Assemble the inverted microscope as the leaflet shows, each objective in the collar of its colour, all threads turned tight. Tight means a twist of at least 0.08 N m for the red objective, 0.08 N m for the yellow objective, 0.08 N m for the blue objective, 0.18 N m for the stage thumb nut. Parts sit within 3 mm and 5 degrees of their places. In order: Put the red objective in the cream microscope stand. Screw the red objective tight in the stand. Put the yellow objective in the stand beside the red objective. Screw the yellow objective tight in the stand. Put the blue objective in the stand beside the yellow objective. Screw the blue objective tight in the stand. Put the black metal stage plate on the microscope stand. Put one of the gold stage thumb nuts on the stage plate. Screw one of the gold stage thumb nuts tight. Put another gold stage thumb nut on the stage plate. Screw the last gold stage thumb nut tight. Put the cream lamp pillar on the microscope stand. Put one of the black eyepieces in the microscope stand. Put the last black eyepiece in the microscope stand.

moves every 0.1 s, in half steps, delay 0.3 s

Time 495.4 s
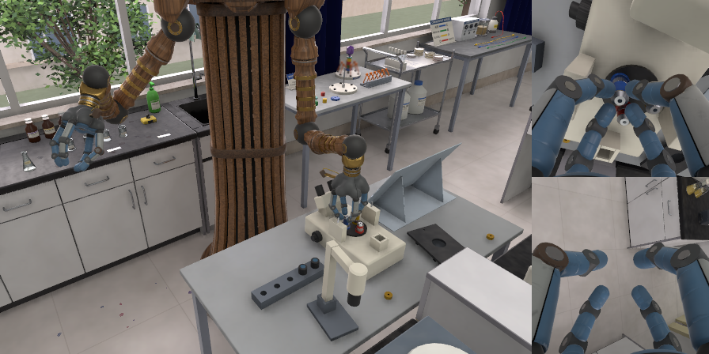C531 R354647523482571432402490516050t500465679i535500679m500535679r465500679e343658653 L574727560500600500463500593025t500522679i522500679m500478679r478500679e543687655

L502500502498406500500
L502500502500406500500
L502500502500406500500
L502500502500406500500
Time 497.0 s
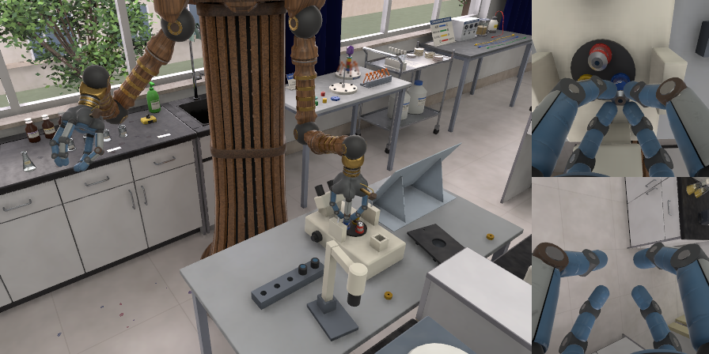C531 R354647523482571432402490516050t500465679i535500679m500535679r465500679e343658653 L574727560500600500481500402019t500520680i520500680m500481680r481499680e543687655

L502502502500506500500t500493497i491500495m500508496r510501495
L502502502500524500500t500495497i493500496m500506497r508501496
L502504502500548500500
L502504504500572500500i494500497
L502504504500588500500
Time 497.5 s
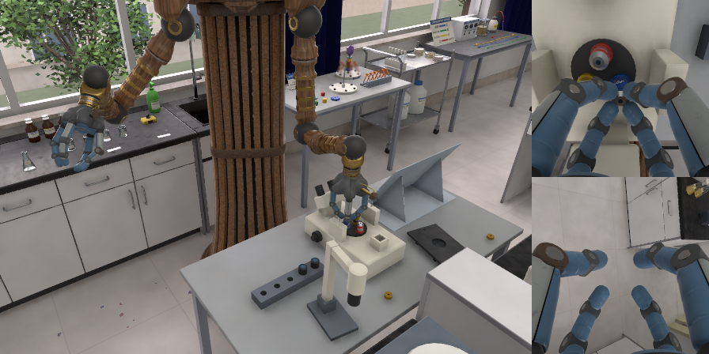C531 R354648523482571432402490516050t500465679i535500679m500535679r465500679e343658653 L574727560500600500478500403016t500518679i518500679m499482678r482500679e543687655

L502504502502594500500
L502504502502596500500
L502504502500596502500t500495498i494502497m502505497r508499496
L502504504500596502500
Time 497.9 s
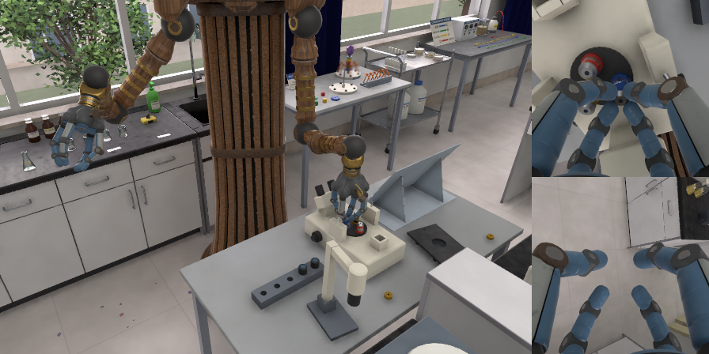C531 R354647523482571432402490516050t500465679i535500679m500535679r465500679e343658653 L574727560501600500437500423016t500519678i518500678m499482678r481500679e543687655

L502504504500596500500
L502504502502596500500
L502504502502596500500
L502504502500596500500
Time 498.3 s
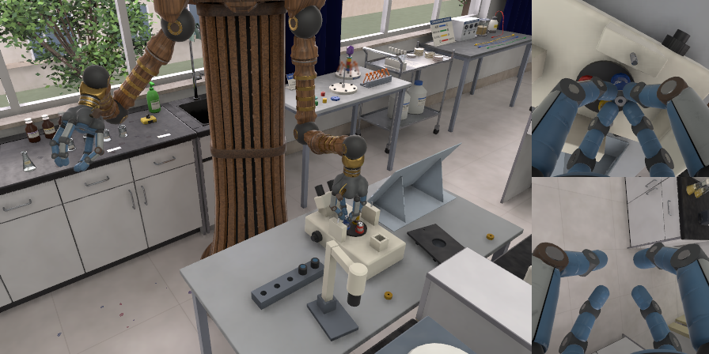C531 R354647523482571432402490516050t500465679i535500679m500535679r465500679e343658653 L574727560500600500400500492016t500518679i518500678m500482678r482500679e543687655

L502504504500596500500
L502504504500596500500
L502504502502596500500
L502504502502596500500
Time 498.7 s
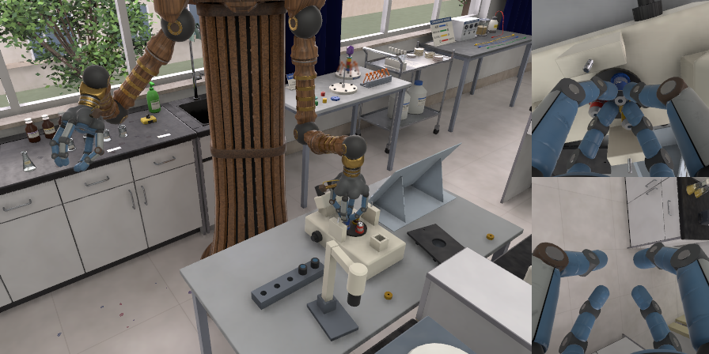C531 R354648523482571432402490516050t500465679i535500679m500535679r465500679e343658653 L574727560500600500414500551016t500518679i518500678m500483678r482499679e543687655

L502504502500596500500
L502504504500596500500
L502504504502596500500
L502504502502596500500i493502496m500504498r507501496
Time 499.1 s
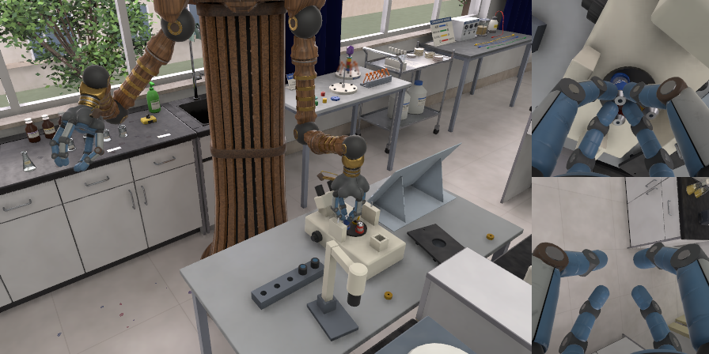C531 R354647523482571432402490516050t500465679i535500679m500535679r465500679e343658653 L574727560500600500469500595016t500518679i518500678m500483678r482499679e543687655

L502504502500596500500
L502504504500596500500
L502504504500596500500
L502504504500596500500
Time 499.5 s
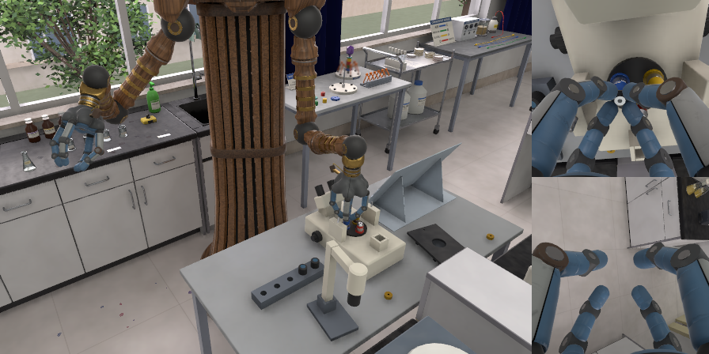C531 R354647523482571432402490516050t500465679i535500679m500535679r465500679e343658653 L574727560500600500538500592015t500518678i518500678m500483678r483499678e543687655

L502504504502596500500
L502504504502594500500i496500498r504500498
L502504504500580500500t500499499i499500499m500502499r502500499
L502504504500558500500t500501500i501500500m500499500r499500500
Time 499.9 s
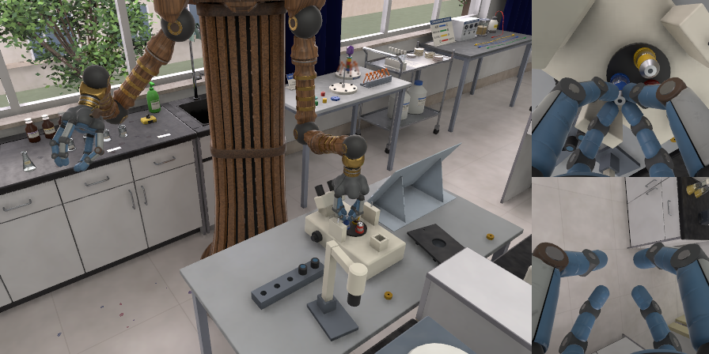C531 R354647523482571432402490516050t500465679i535500679m500535679r465500679e343658653 L574727560500600500593500537015t500517678i516501677m500483678r484500678e543687655

L502502504498524500500t500502500i502500500r499500500
L502500504494492500500t500502500i503500500m501498500r498499500
L502500504492476500500t500503500i503500500m501497500r498499500
L502498504492474502500t500504500i504500501m501496500r496499500
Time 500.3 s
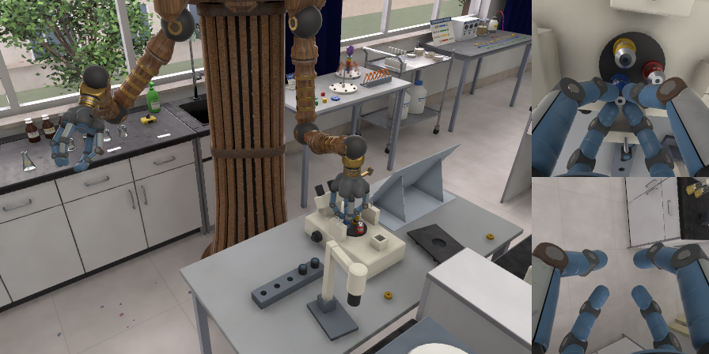C531 R354647523482571432402490516050t500465679i535500679m500535679r465500679e343658653 L574727560500600500599500487016t500518678i517500677m499482678r482500678e543687655

L502502504492484502500i502500500r497500500
L502510504490494500500i502500501
L502514504490498500500t500502501i502500501m500498501r498500501
L502512504492500500500t500499501i501500502m500499501r500500501
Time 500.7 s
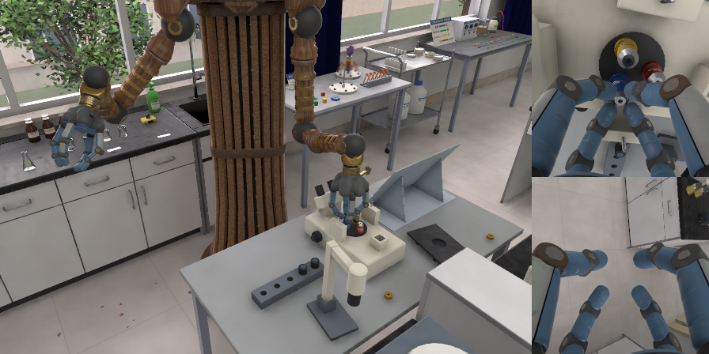C531 R354647523482571432402490516050t500465679i535500679m500535679r465500679e343658653 L574727560500600495600500501022t500521678i520500677m500479677r480500678e541687658

L502508504t500496501i498500501m500502501r503500501
L500506502t500495500i496500501m500503501r504500500
Lt500495500i495500500m500504500r500501500
Lt500500499i495500500m500505500
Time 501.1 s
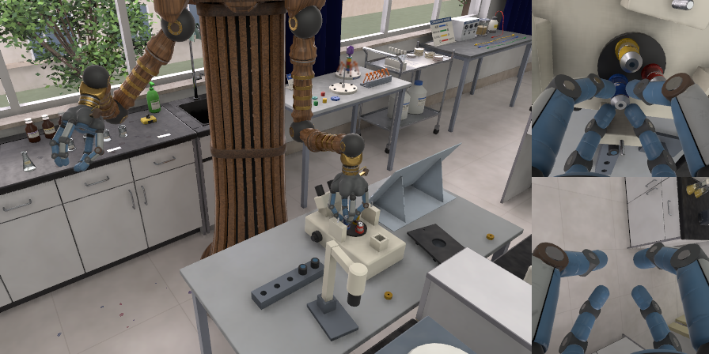C531 R354647523482571432402490516050t500465679i535500679m500535679r465500679e343658653 L574729560500599489600500504026t500523679i522500678m500477678r477500679e538687662

Lt500497498i497500498m500503498r504500498
Lt500494497i493500496m500507496r510500496
L502500502498502500500t500491496i489499494m500510494r514500494
L502500502498516500500t500488494i484499491m500515492r517500491
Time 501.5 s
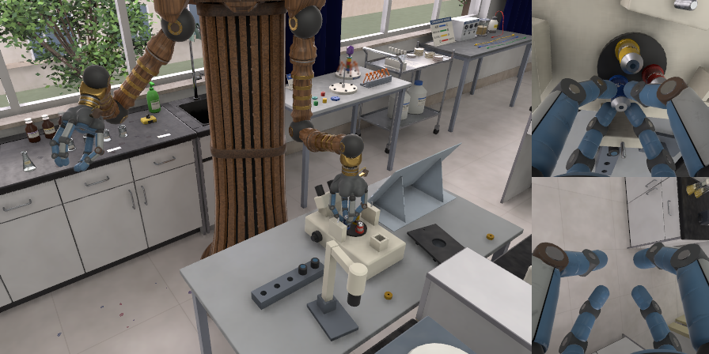C531 R354647523482571432402490516050t500465679i535500679m500535679r465500679e343658653 L574730560501599488600500504021t500520679i519500680m500480680r478500679e538687662

L502500502500532500500t500488493i483500490m500516491
L502500502500542500500t500486493i481501489m501518490r520500489
L502500502500544500500r520499489
L502498502500542502500t500486493i481502489
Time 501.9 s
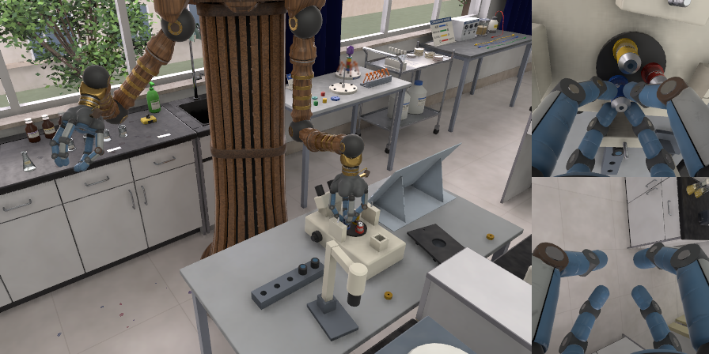C531 R354647523482571432402490516050t500465679i535500679m500535679r465500679e343658653 L574730560499599488600500492018t500518679i518499679m499481678r480500679e538687663

L502498502500542502500t500486492i480502488m502520489r522498488
L502500502500542500500t500484491i478503487m503522487r524498486
L502498502500540500500
L502498502500526500500r524497486
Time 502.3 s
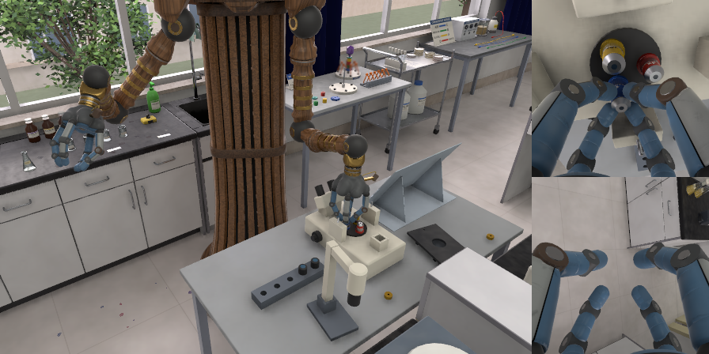C531 R354647523482571432402490516050t500465679i535500679m500535679r465500679e343658653 L574730560495599489592500460017t500518679i518499678m498481678r480501679e539687661

L500498502500510500500
L500498502
Li479505487m505522487r524495486
Lt500487493i483504490m504518490r520496489
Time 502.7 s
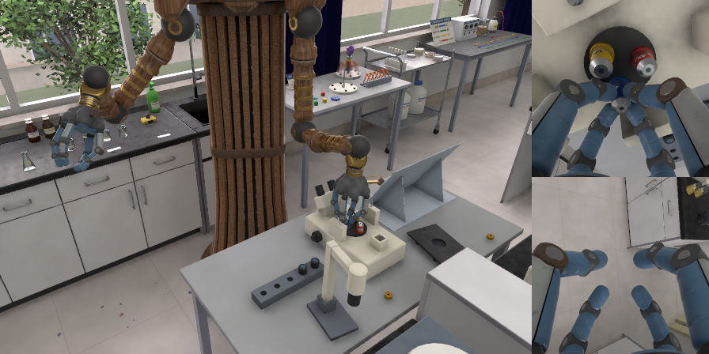C531 R354647523482571432402490516050t500465679i535500679m500535679r465500679e343658653 L574730560494599490582500443017t500518679i518498678m497481678r480502679e540687660

Lt500495498i493502497m502507497r508499497
Lt500501500i501500500m500499500r499500500
Lt500501500m500499500
Lt500501499i501500499m500498499r498500499
Lt500502499i502500499m500498499r498500499
L502498502t500505500i505500500m500495500r496499500
Lt500505500i505501500m501497501
Lt500503500m502498501r497498501
